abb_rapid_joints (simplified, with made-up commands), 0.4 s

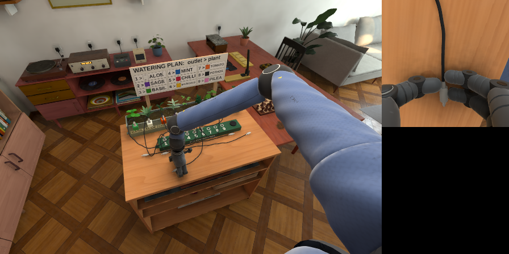R joints 80 18 -120 95 -56 -12 -33, 661 -17 2, -1 2 -100, -95 -31 0, 6, tips 0 -18 158, 15 8 159, -15 15 160. Torso joints 905. Base. Camera 137 -16 920, 68 -10 -73, -14 -99 0
MoveAbsJ [79.7,17.9,-120.4,94.5,-56.1,-11.5,-32.8], v10, fine, tool0;
g_MoveTo 6.4;
Set_thumb [0.0,-17.8,158.1];
Set_index [15.2,7.6,159.5];
Set_middle [-15.2,14.7,160.0];
Set_torso [904.7];
Set_base [0.0,0.0,0.0];

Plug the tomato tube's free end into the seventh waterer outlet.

MoveAbsJ [79.7,18.0,-120.4,94.6,-56.1,-11.5,-32.8], v10, fine, tool0;
g_MoveTo 0.0;
Set_thumb [0.0,-9.1,154.3];
Set_index [15.2,0.4,156.2];
Set_middle [-15.2,7.5,156.6];
Set_base [0.0,-0.1,0.0];
